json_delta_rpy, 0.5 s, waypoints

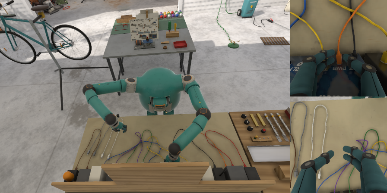R 370 -308 993, -22 6 -97, 2 100 6, 22, tips 0 -20 146, 12 19 147, -12 19 146. L 614 57 911, 9 -6 -99, 12 99 -5, 20, tips 0 19 146, 12 -18 147, -12 -18 146. Base. Camera 974 -5 2038, -67 -9 -74, -2 99 -10

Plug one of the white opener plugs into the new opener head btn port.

{"right": {"position": {"x": 81.5, "y": -58.0, "z": -30.0}, "rotation": {"roll": -0.1, "pitch": -10.5, "yaw": -6.9}, "thumb": {"thumb_x": 0.0, "thumb_y": 0.7, "thumb_z": 0.1}, "index": {"index_x": 0.0, "index_y": -1.2, "index_z": 0.2}, "middle": {"middle_x": 0.0, "middle_y": -0.4, "middle_z": 0.0}}, "left": {"position": {"x": -60.7, "y": 28.5, "z": 40.0}, "rotation": {"roll": -0.6, "pitch": -0.1, "yaw": 0.0}, "thumb": {"thumb_x": 0.0, "thumb_y": 0.7, "thumb_z": 0.1}, "index": {"index_x": 0.0, "index_y": 0.2, "index_z": 0.0}, "middle": {"middle_x": 0.0, "middle_y": -0.4, "middle_z": 0.1}}, "base": {"forward": 0.0, "left": 0.7, "turn_left": 0.0}}
